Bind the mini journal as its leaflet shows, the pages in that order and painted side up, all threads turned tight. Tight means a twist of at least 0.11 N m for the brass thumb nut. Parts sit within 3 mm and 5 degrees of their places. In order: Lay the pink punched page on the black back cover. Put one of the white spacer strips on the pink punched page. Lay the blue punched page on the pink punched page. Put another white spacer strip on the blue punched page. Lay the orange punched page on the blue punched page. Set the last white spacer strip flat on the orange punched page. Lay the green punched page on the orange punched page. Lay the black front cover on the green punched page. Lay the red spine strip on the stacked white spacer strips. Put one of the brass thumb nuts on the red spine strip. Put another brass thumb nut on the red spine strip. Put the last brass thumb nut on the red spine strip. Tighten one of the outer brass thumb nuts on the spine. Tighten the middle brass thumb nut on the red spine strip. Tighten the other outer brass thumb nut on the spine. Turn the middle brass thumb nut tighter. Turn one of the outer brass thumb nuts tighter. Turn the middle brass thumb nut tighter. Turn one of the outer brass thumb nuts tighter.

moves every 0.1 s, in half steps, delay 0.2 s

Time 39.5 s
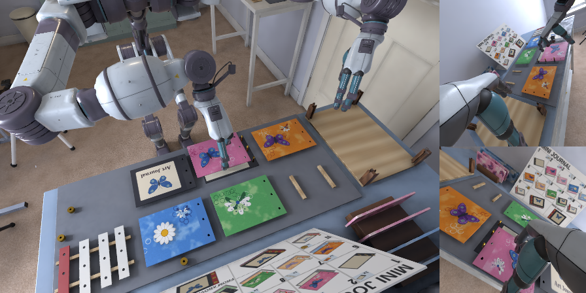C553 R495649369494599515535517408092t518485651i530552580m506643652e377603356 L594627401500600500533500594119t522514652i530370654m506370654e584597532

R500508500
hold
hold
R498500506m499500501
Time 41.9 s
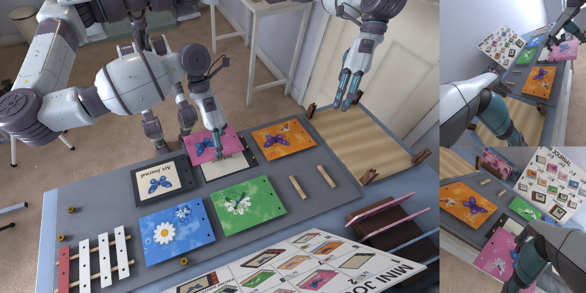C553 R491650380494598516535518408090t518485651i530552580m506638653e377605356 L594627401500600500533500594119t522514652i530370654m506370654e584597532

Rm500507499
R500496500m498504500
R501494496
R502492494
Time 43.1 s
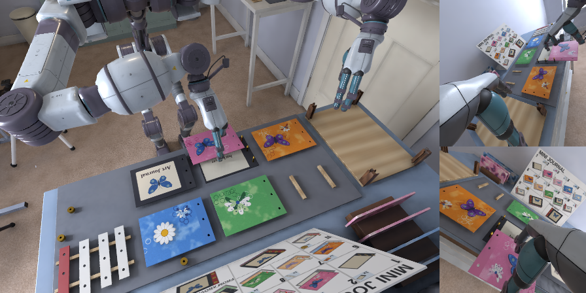C553 R492651378497600508536509407092t518485651i530552580m505643653e377605356 L594627401500600500533500594119t522514652i530370654m506370654e584597532

R500520507477500492500e504506501
R498518506481500492500e503508502
R501510503487500494500
R499506502
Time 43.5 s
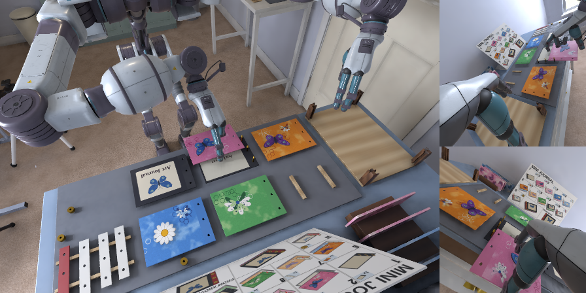C553 R492655378503600491536491407092t518485651i530552580m505643653e377606357 L594627401500600500533500594119t522514652i530370654m506370654e584597532

hold
hold
hold
R498502499499498502500
R497502501497496501500
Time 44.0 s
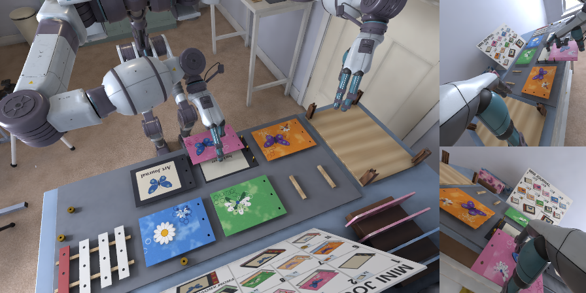C553 R492656378505599487535486407092t518485651i530552580m505643653e377607357 L594627401500600500533500594119t522514652i530370654m506370654e584597532

R496502499498494499500
R496502499500494500500
R496504499500494500500
R494504501500494500500
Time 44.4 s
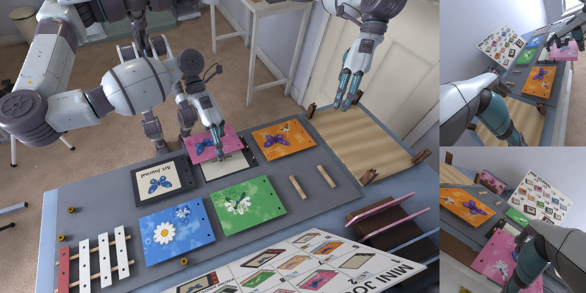C553 R492656378505599486538485409092t518485651i530552580m505643653e376607357 L594627401500600500533500594119t522514652i530370654m506370654e584597532

R494502501499492502500
R496502502499492502500
R496502499500494500500
R496502499500496500500
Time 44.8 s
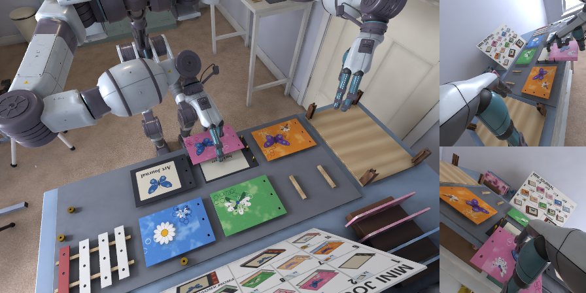C553 R491657378505599486543485411092t518485651i530552580m505643653e374607357 L594627401500600500533500594119t522514652i530370654m506370654e584597532

hold
R500500500500498500500
R500500500
hold
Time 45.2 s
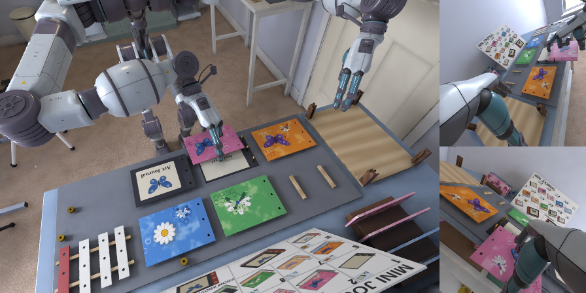C553 R490657378505599486545485412092t518485651i530552580m505643653e372606356 L594627401500600500533500594119t522514652i530370654m506370654e584597532

hold
R500502500
R500504500
hold
hold
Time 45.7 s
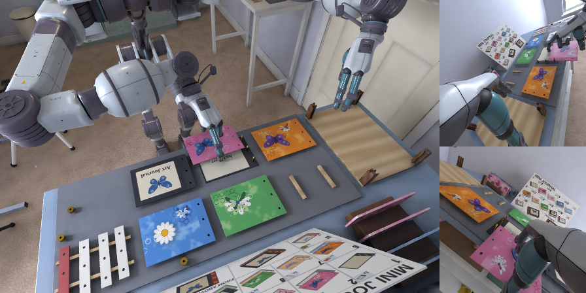C553 R490658378505599486546485412092t518485651i530552580m505643653e372606356 L594627401500600500533500594119t522514652i530370654m506370654e584597532

Rt503512502m500502499
Rt503513502m501493500
Rt503512502m501491501
Rt501507501m501488502
Rt501510501m501486503
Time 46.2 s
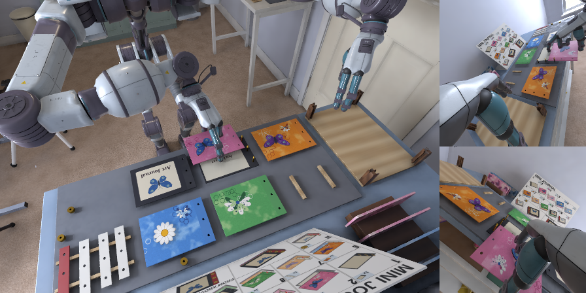C553 R490658378505599486546485412083t520494653i530552580m506643653e372607357 L594627401500600500533500594119t522514652i530370654m506370654e584597532

Rt501514500m500484504
Rt501516500m500483504
Rt500518500m500484504
Rt499518501
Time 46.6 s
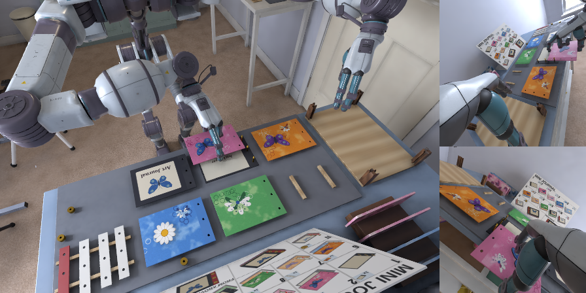C553 R490658378505599486546485412079t522497653i530552580m506641653e372607357 L594627401500600500533500594119t522514652i530370654m506370654e584597532

Rt497518501m501482504
hold
hold
R500494493
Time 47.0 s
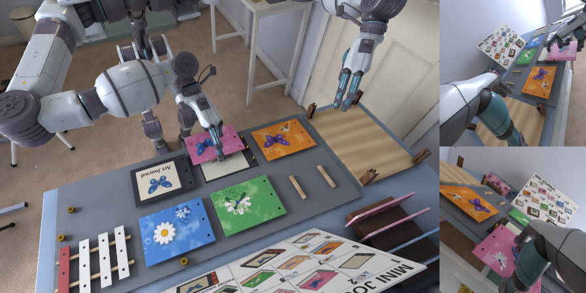C553 R490658379505599486546485412077t523500653i530552580m505643653e372607357 L594627401500600500533500594119t522514652i530370654m506370654e584597532

R499484483
R502472472506500502500e486478496
R506464466509498504500e484472494
R508460459511496505500e488468497
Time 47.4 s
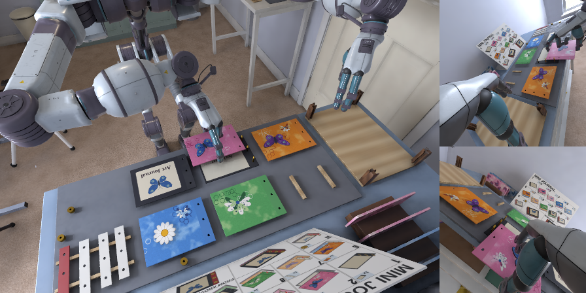C553 R490656376505599486546486412077t522500653i530552580m505643653e371606356 L594627401500600500533500594119t522514652i530370654m506370654e584597532

R510462456509498504500e492472497
R511470454508498503500e492480497
R513484458e494492498
R512494464e500492500
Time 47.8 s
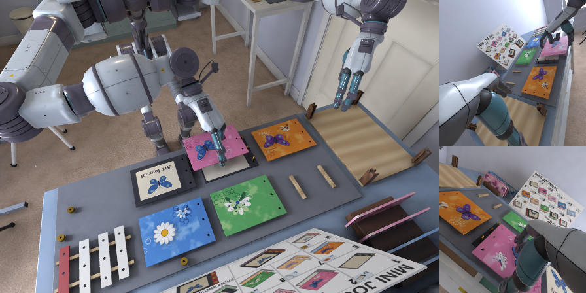C553 R491648368502600494547494412077t522500653i530552580m505643653e368600356 L594627401500600500533500594119t522514652i530370654m506370654e584597532

R509500475500500500500e500498500
R504502486
hold
R500500500
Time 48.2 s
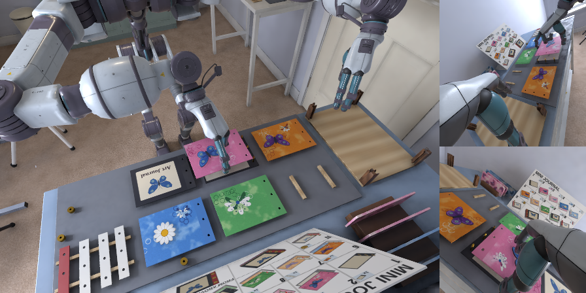C553 R494647362501600495548495412077t522500653i530552580m505643653e368598355 L594627401500600500533500594119t522514652i530370654m506370654e584597532

hold
hold
hold
hold
R502500501
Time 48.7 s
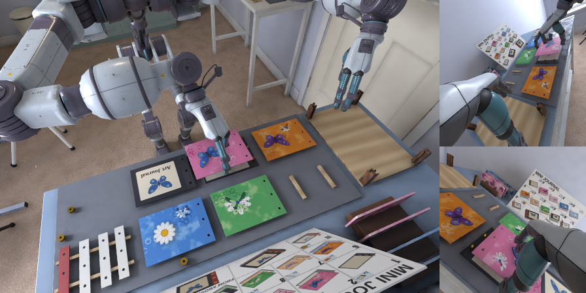C553 R494647361501600495548495412077t522500653i530552580m505643653e368599355 L594627401500600500533500594119t522514652i530370654m506370654e584597532

R505502503
R509502504
R511502502500502500500
R511502502
R509504504
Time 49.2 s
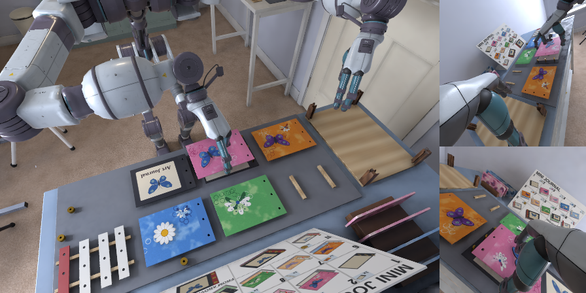C553 R495647362501600495548495412077t522500653i530552580m505643653e369599355 L594627401500600500533500594119t522514652i530370654m506370654e584597532

R509504504
R509502504
R511502505
R509502504500502500500
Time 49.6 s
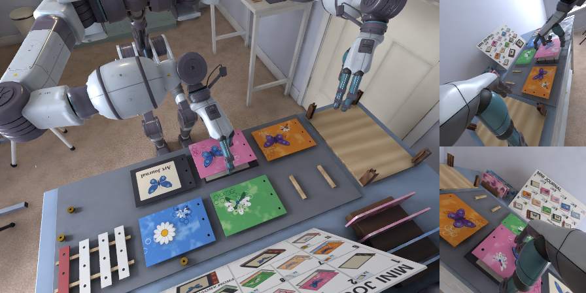C553 R497648363501600495547495412077t522500653i530552580m505643653e372599356 L594627401500600500533500594119t522514652i530370654m506370654e584597532

R509504504
R508504503
R506506502
R503506502
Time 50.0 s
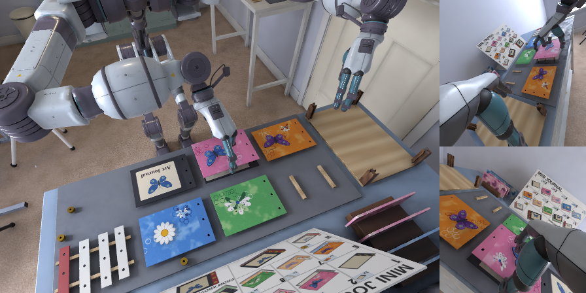C553 R499649363501600495546495412077t522500653i530552580m505643653e374600356 L594627401500600500533500594119t522514652i530370654m506370654e584597532

R502508501
R500508500e500496500
R500508500
R500506500
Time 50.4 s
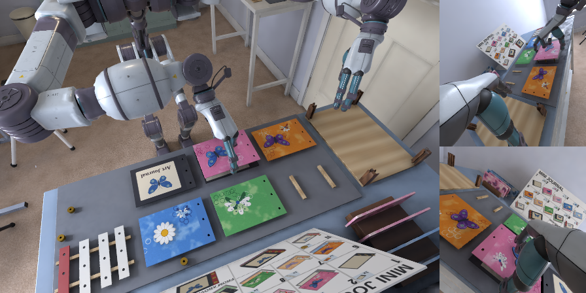C553 R500650364501600495546495412077t522500653i530552580m505643653e375601356 L594627401500600500533500594119t522514652i530370654m506370654e584597532

R500508500
R500508500
R500508500
hold
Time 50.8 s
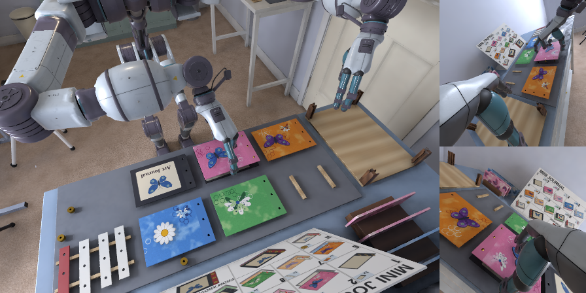C553 R500652363501600495546495412077t522500653i530552580m505643653e375601356 L594627401500600500533500594119t522514652i530370654m506370654e584597532

R500500500
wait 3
R500502500
R500504500
R500508500
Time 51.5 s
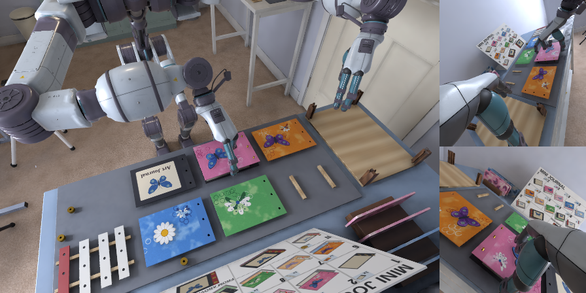C553 R500653364501600495546495412077t522500653i530552580m505643653e375602356 L594627401500600500533500594119t522514652i530370654m506370654e584597532

R500508500
R500508500
R500508500
R500500500
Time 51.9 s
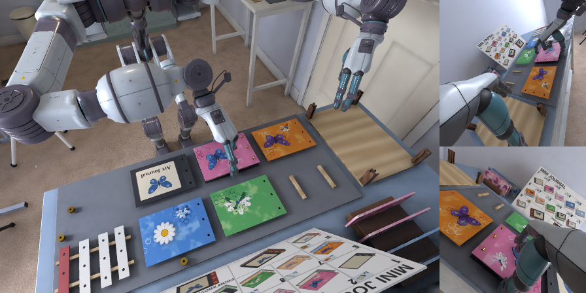C553 R500654364501600495546495412077t522500653i530552580m505643653e375602356 L594627401500600500533500594119t522514652i530370654m506370654e584597532

hold
Rt495500501m501493502
Rm501489502
Rt495503501m502486503
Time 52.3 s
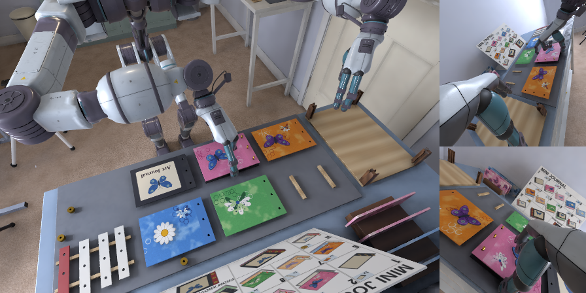C553 R500654363501600496546495412077t522500653i530552580m505643653e375603356 L594627401500600500533500594119t522514652i530370654m506370654e584597532

Rt497508501m502485503
Rt498512502m501485503
Rt498510502m501493502
Rt497506502m501509499
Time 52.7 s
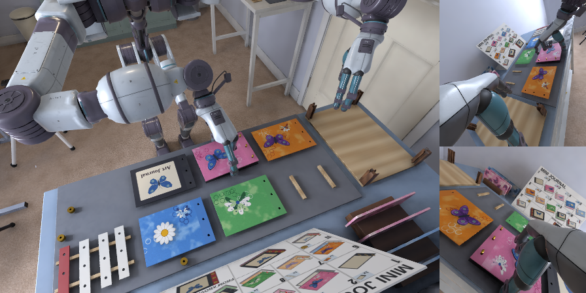C553 R500654363501600495546495412081t517494653i530552580m507639653e375603356 L594627401500600500533500594119t522514652i530370654m506370654e584597532

Rt497505502m500513496
Rt498505501m500518493
Rt498496498m499514494
Rt497489496m499502500
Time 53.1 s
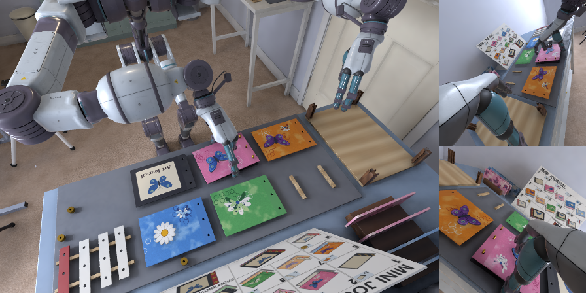C553 R500654364501600495546495412083t515497654i530552580m507649651e375603356 L594627401500600500533500594119t522514652i530370654m506370654e584597532

Rt497483495m500493503
Rt501493499
Rt503501502m500496502
Rt504507503
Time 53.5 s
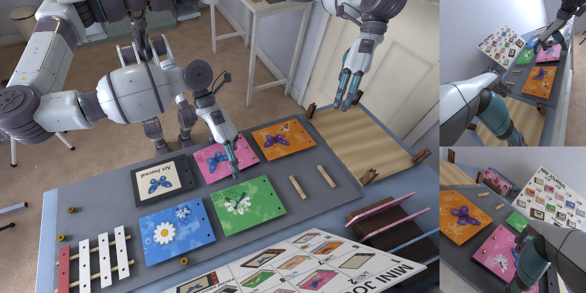C553 R500654363501600495546495412097t512485650i530552580m507653650e375603356 L594627401500600500533500594119t522514652i530370654m506370654e584597532

Rm499500500
hold
hold
R500484500t500501500m500501500
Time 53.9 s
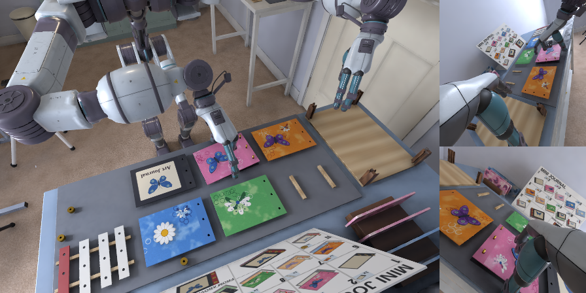C553 R500654363501600495546495412091t516490652i530552580m506651651e375603356 L594627401500600500533500594119t522514652i530370654m506370654e584597532

R498464499
R491444492
R481438478e479464496
R459458453502502501500e450470496
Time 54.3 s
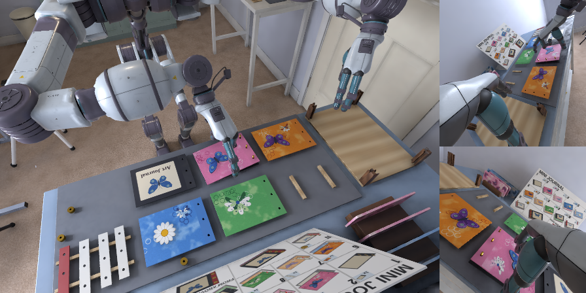C553 R500649363502600495546495412090t516491653i530552580m506652651e375601356 L594627401500600500533500594119t522514652i530370654m506370654e584597532

R437482432e428488500
R428498421e416500504
R426502420503500499500e416496507
R428502421504502501500e415496508
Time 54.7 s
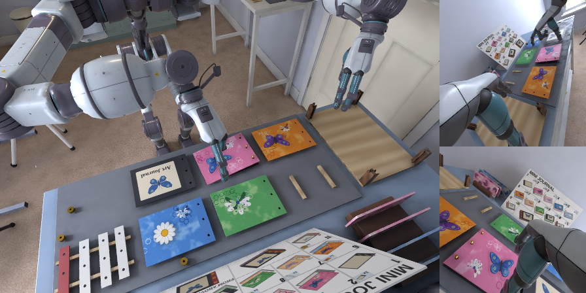C553 R490642353501600496546496411090t516491653i530552580m506652651e366596355 L594627401499600500533500594119t522514652i530370654m506370654e584597532

R428500421e423498511
R431500420502502501500e429500513
R429500419e428498515
R428500421502502501500e434498516
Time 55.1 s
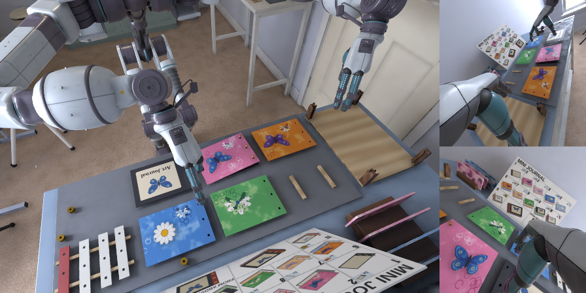C553 R475642336500600498545498411090t516491653i530552580m506652651e348596357 L594627401500600500533500594119t522514652i530370654m506370654e584597532

R428500421e438496517
R429500422e443498517
R428500421502502501500e448498516
R428500421e450496517
